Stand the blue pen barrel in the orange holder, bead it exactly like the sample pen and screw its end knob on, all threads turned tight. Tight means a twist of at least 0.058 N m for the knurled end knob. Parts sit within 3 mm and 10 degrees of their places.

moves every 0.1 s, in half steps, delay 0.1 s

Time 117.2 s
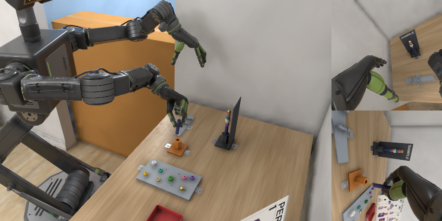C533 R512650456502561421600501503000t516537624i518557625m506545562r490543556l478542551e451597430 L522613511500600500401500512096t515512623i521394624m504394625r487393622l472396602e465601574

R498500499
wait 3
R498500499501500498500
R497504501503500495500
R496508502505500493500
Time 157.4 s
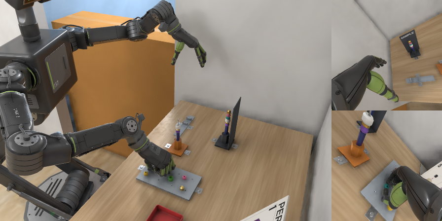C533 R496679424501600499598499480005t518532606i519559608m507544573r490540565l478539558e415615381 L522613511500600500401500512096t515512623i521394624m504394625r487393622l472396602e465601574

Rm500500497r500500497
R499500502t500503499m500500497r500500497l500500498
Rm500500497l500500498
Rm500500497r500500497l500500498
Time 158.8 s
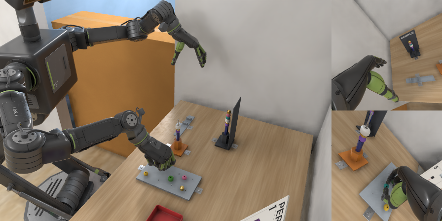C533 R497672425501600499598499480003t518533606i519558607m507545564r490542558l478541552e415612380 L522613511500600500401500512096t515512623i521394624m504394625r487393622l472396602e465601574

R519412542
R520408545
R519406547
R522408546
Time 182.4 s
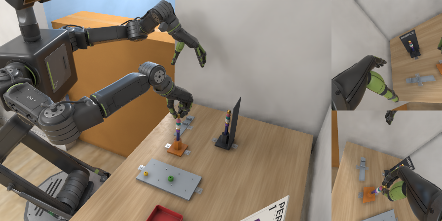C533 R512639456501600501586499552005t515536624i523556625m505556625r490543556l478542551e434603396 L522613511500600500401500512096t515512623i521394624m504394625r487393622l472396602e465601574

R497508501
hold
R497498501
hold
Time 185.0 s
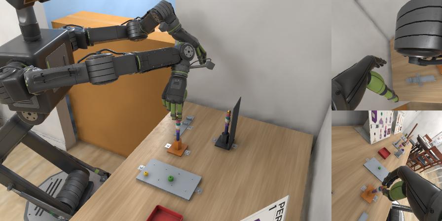C533 R512641456500600500466500406005t514536624i523556625m506556625r490543556l478542551e452589448 L522613511500600500401500512096t515512623i521394624m504394625r487393622l472396602e465601574

hold
hold
hold
R497498498
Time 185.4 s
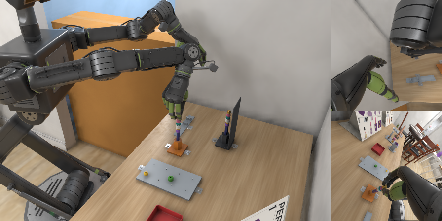C533 R513640456500600501453501412005t514536624i523556625m506556625r490543556l478542551e452590455 L522613511500600500401500512096t515512623i521394624m504394625r487393622l472396602e465601574

hold
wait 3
R495500497
hold
R495500497
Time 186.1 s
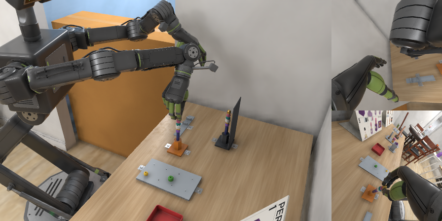C533 R513641456500600500453501412005t514536624i523556625m506556625r490543556l478542551e452590455 L522613511500600500401500512096t515512623i521394624m504394625r487393622l472396602e465601574

hold
hold
R494502501t503507498i499496498m500496498
R492504504499498502500t501503499i500499499m500499499
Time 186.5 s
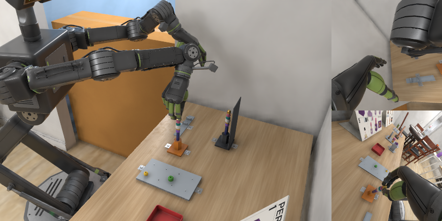C533 R512641456500600500453501412005t514536624i523556625m506556625r490543556l478542551e452590454 L522613511500600500401500512096t515512623i521394624m504394625r487393622l472396602e465601574

Rt500499500i500501500m500501500
R494502501500496500500t500497500i500503500m500503500
R496498499500494500500t500496500i500504500m500504500
R497488498500488500500m500504500
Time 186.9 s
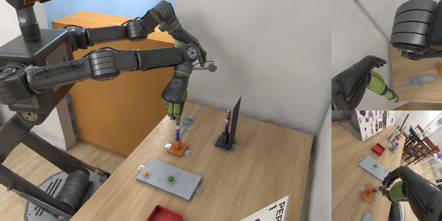C533 R512641457500600500455500410009t514534624i524558625m506558625r490543556l478542551e452590454 L522613511500600500401500512096t515512623i521394624m504394625r487393622l472396602e465601574

R497480498500466500500t500499500i500503500m500504500
R495478497500440500500t500499500r500499502l500500503
R493482495500446500500r500498506l501498505
Ri500501501r500498504l501497506
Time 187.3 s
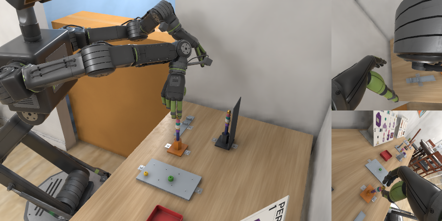C533 R512638457500600500484500401015t515532624i524562625m506562625r490543557l478542552e450582446 L522613511500600500401500512096t515512623i521394624m504394625r487393622l472396602e465601574

Rr500498506l500499503
R499500502500500500500r500499505l500500502
Rr500499505l500500502
Rr500500502
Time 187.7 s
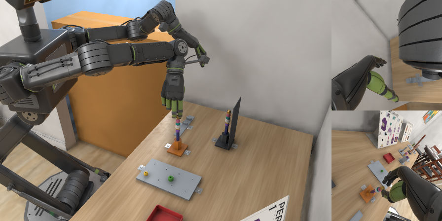C533 R512637457500600500490500401016t515531624i524562626m506563625r490540564l478540557e449580443 L522613511500600500401500512096t515512623i521394624m504394625r487393622l472396602e465601574

Rr500500501
Rl501500501
R499496497
hold
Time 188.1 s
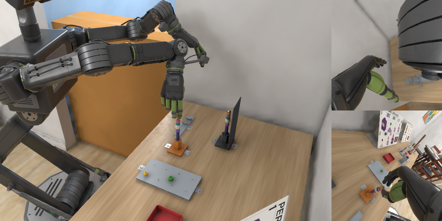C533 R511637457500600500489500401016t515531624i524562626m506563625r490540566l479540559e449580443 L522613511500600500401500512096t515512623i521394624m504394625r487393622l472396602e465601574

hold
R497498501500492500500i500498500l500499501
R498498499500456500500t500503501i500494500m501496501
R498494496500418500500i500494500
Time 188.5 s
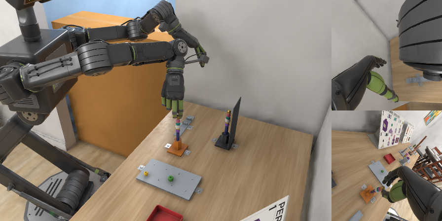C533 R512637457500600500496500400016t515531624i524562626m506563625r490540566l479539559e449579443 L522613511500600500401500512096t515512623i521394624m504394625r487393622l472396602e465601574

R496494495500396500500t500504500m500496500
R497496498500388500500t501502499i500498499m500499499
R498498499502386501500t501506499i499497499m500497499r500500499l500501499
R498496499502386501500t500501500i500499500m500499500r500500501
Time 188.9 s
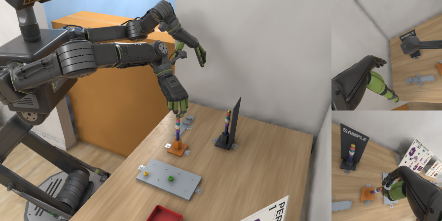C533 R512637456500600500567500426007t515535624i524556625m506558625r490540566l479539560e443572425 L522613511500600500401500512096t515512623i521394624m504394625r487393622l472396602e465601574

R497498498500388500500t500504499i500498499m500498499r500500499
R497498498500392500500t500507498i500496499m499496499r500500497l500500497
R498500499503400499500t500501500i500500499m500499500r500501500l500500501
R498504499503412499500t500503499i500499500m500498500r500500499l501500500
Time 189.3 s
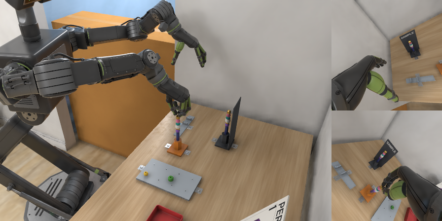C533 R511637456500600499600500498000t515541623i523553624m506555624r490540564l478540558e434575405 L522613511500600500401500512096t515512623i521394624m504394625r487393622l472396602e465601574

R499506497501420498500t500497502i500503501m500501501
R500508500501442498500t500497501m500501501r500500501l500500501
R500510500501472498500
R498510499502512501500
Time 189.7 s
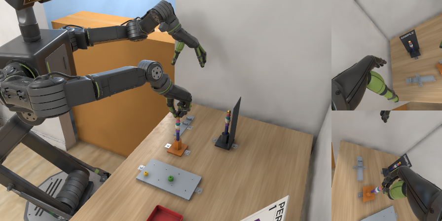C533 R512638456501600500589499546002t515538624i523555625m506556625r490540565l479539559e431584397 L522613511500600500401500512096t515512623i521394624m504394625r487393622l472396602e465601574

R498506499501552503500i500501500
R497506501499578502500
R499506502499592502500
R500504500500598500500
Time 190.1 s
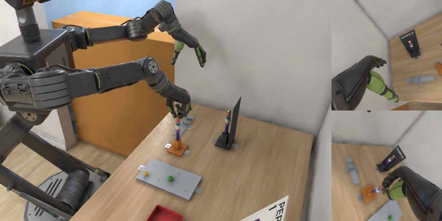C533 R511639456501600501600499509003t515537624i523555625m506556625r490540566l478539560e432580400 L522613511500600500401500512096t515512623i521394624m504394625r487393622l472396602e465601574

R501504498500606500500
R501504498500614500500i501502501
R497504501497618501500t501501501
R496504502497618501500
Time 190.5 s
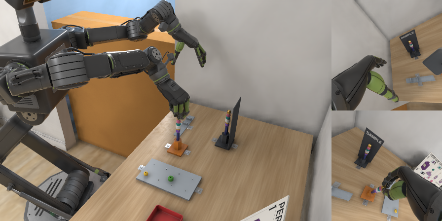C533 R512639456500600502577501436004t515537624i524556625m506556625r490540566l478539560e440575414 L522613511500600500401500512096t515512623i521394624m504394625r487393622l472396602e465601574

R496504502498616499500
R496504502498616499500i500499500
R496502502498602499500t501503499m500499500
R496500502498584499500i499498499e523552579
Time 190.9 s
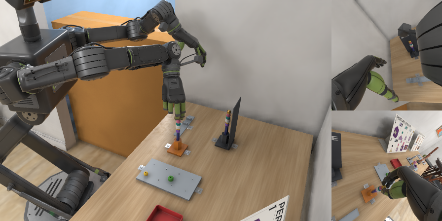C533 R512640456501600501504501400007t515536626i525558626m506557626r490540566l478539560e448580435 L522613511500600500401500512096t515512623i521394624m504394625r487393622l472396602e465601574

R496500499498574499500t501504498m500498499
R494500498500556500500i499497499e510534570
R496498499498528499500t501505498i499497499
R496498499498508499500i499496499
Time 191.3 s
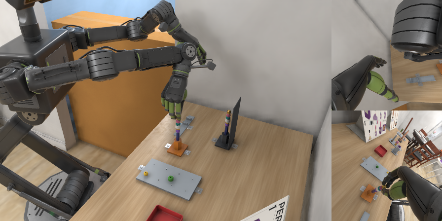C533 R512640456500600500459500409006t515536625i524558626m506556625r490540566l478539560e452588450 L522613511500600500401500512096t515512623i521394624m504394625r487393622l472396602e465601574

hold
R497498498t502505499
Rt502506499i498496499
Ri498495498m500498499
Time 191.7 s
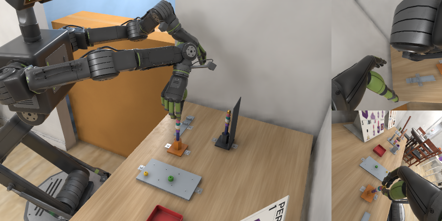C533 R512640457500600500458500409006t515536625i524557626m506556625r490540566l478539560e452588452 L522613511500600500401500512096t515512623i521394624m504394625r487393622l472396602e465601574

Rt502507498
hold
R496496499500504500500
R496488499500510500500t502508498i499494498e497500525
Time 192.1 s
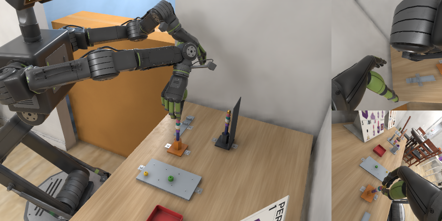C533 R512640457500600500458500409006t515536625i523558626m506556625r490540566l478539560e452589452 L522613511500600500401500512096t515512623i521394624m504394625r487393622l472396602e465601574

R497484498500496500500i499493498
R497488498500466500500e494468462
R495496497500446500500m500498500e492468434
R495496497500436500500t501509498i499493498
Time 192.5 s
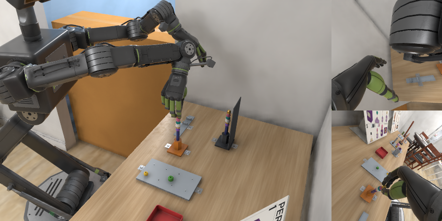C533 R512638457500600499470499404005t515536625i524557626m506556625r490540566l478539560e451585451 L522613512500600500401500512096t515512623i521394624m504394625r487393622l472396602e465601574

R498494496500418500500t501509497i499492497
R499494497500400500500m500498499
R498494496502390501500
R498496496502386501500t501510497
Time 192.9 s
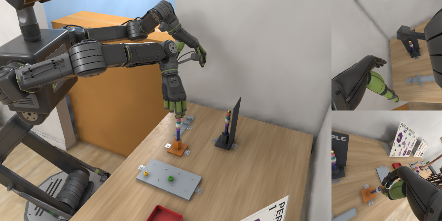C533 R512638456501600500535500406005t515536625i525557626m506556626r490540566l478539560e447576434 L522613511500600500401500512096t515512623i521394624m504394625r487393622l472396602e465601574

R498496496500386500500
R497496498500388500500i497492498
R497496501500392500500t502511497
R498498499500396500500i497492497
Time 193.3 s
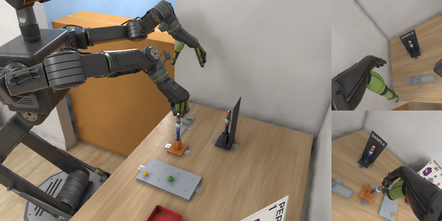C533 R512637456500600500593500463005t515536625i524557626m506556626r490540566l478539560e438574412 L522613511500600500401500512096t515512623i521394624m504394625r487393622l472396602e465601574

R497500498500404500500
R497502498502412501500t502512496i498491496
R498502499502420501500
R500506500503446499500
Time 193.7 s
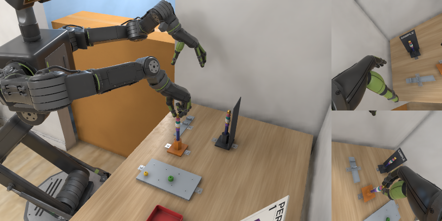C533 R511637456500600500595500532005t515536625i523557626m506556625r490540566l478539560e432581399 L522613511500600500401500512096t515512623i521394624m504394625r487393622l472396602e465601574

R500512500i499490496
R497510501500522500500t501512496e502484508
R497502501499560502500e504462522
R498496503500580500500t502513496i498490497m500498499
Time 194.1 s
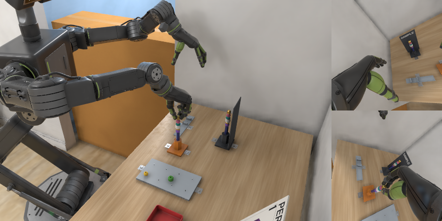C533 R512639455501600500594499535005t515537625i524557625m506556626r490540566l478539560e431584397 L522613511500600500401500512096t515512623i521394624m504394625r487393622l472396602e465601574

R499498504500590500500e524472546
R501498503500598500500i497490496m500497498
R499498502500606500500i497490496
R500498500500614500500
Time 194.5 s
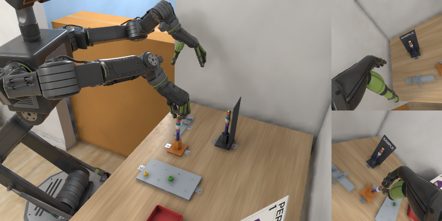C533 R512639456500600501595500468004t514537625i524556626m506557625r490540566l478539560e436577406 L522613511500600500401500512096t515512623i521394624m504394625r487393622l472396602e465601574

R499498502498616499500
R498498503498616499500t504514496
R495498504499616502500t505514495
R495500504499612502500m500496499
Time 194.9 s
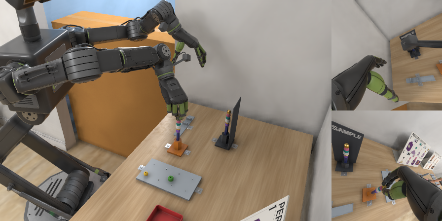C533 R512640456501600500539500408004t513537625i524556625m506557625r490540566l478539560e445577426 L522613511500600500401500512096t515512623i521394624m504394625r487393622l472396602e465601574

R495500504500596500500
R495498504500580500500t505514495
R494500501500570500500i497490496
R494496498500552500500e509530572
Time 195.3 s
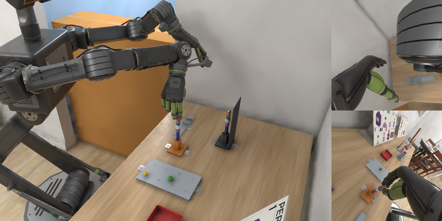C533 R512640457500600500472500404004t514537624i524556626m507557626r490540566l478539560e451585445 L522613511500600500401500512096t515512623i521394624m504394625r487393622l472396602e465601574

R496488499500528500500t505515495m500496498e499508555
R498486499500494500500e494486508
R497492498500460500500m500495498e496472453
R496494495500442500500e492466431
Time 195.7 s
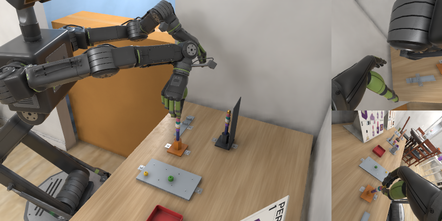C533 R512639457500600499462499408005t515537625i523557626m507556625r490540566l478539560e451587454 L522613512500600500401500512096t515512623i521394624m504394625r487393622l472396602e465601574

R495494497500432500500t504516495i498488495
R497496498502414501500m499497498
R499496497502396501500e474468404
R501496496500388500500t502517495
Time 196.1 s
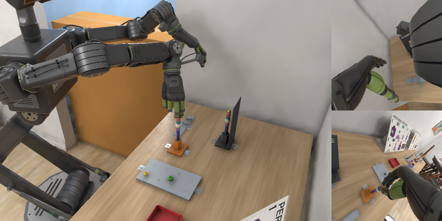C533 R512638456500600500519500402004t517537625i524557626m506555625r490540566l478539560e448578438 L522613511500600500401500512096t515512623i521394624m504394625r487393622l472396602e465601574

R498494496500388500500t502517494i498487495
R497496498502388501500t501517494m500498499
R497496498502388501500
R497498498500390500500i496486494
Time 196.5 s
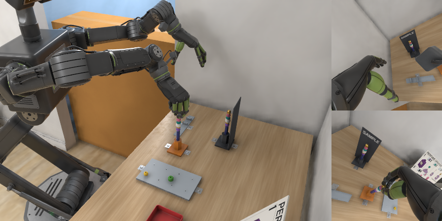C533 R512637456500600500586500448003t516538625i525557626m506556625r490540566l478539560e440575416 L522613511500600500401500512096t515512623i521394624m504394625r487393622l472396602e465601574

R498498499500396500500t501516494m500497499
R498500499501406498500
R498500499503414499500
R498502499502426501500
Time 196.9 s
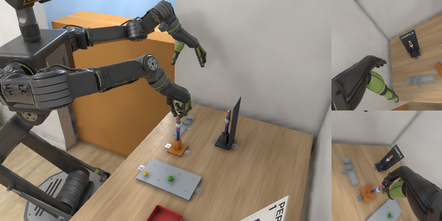C533 R512637456501600500598499520004t515538625i524557625m506556625r490540566l478539560e433581400 L522613511500600500401500512096t515512623i521394624m504394625r487393622l472396602e465601574

R500508500500452500500
R500512500500486500500i497486494e501508498
R497508501502530501500
R497500501502564501500m501496499
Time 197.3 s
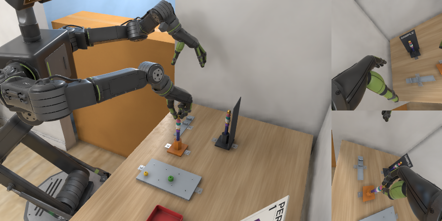C533 R512639455501600500590499544004t515538625i524556625m506556625r490540566l478539560e432586396 L522613511500600500401500512096t515512623i521394624m504394625r487393622l472396602e465601574

R498498503500582500500i497486494e516472533
R499498504500592500500t502516493
R501498503500600500500i497486494
R499496502498608499500
